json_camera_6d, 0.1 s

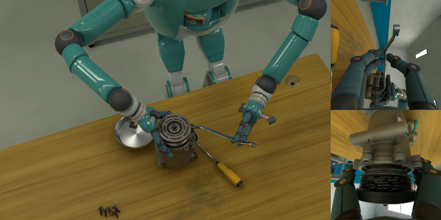R 24 86 1841, 71 50 50, 14 -79 60, 126, tips 0 -77 145, 12 73 146, -12 67 149. L 234 95 1790, -47 77 -43, -6 -52 -85, 1, tips 0 8 145, 12 -10 146, -12 -10 146. Camera 1729, -4 -55 -83
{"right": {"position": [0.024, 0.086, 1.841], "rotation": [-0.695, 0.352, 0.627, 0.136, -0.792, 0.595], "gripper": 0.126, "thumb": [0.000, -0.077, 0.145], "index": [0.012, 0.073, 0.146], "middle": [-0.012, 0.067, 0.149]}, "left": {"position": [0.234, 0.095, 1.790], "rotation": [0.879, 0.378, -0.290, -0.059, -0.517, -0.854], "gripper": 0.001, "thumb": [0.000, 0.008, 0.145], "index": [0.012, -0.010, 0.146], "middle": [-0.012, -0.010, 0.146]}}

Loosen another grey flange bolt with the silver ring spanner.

{"right": {"position": [0.024, 0.086, 1.841], "rotation": [-0.695, 0.352, 0.627, 0.136, -0.792, 0.596], "gripper": 0.115, "thumb": [0.000, -0.070, 0.147], "index": [0.012, 0.067, 0.149], "middle": [-0.012, 0.067, 0.148]}, "left": {"position": [0.234, 0.095, 1.790], "rotation": [0.878, 0.381, -0.290, -0.058, -0.516, -0.854], "gripper": 0.000, "thumb": [0.000, -0.007, 0.138], "index": [0.012, 0.002, 0.141], "middle": [-0.012, 0.006, 0.139]}}
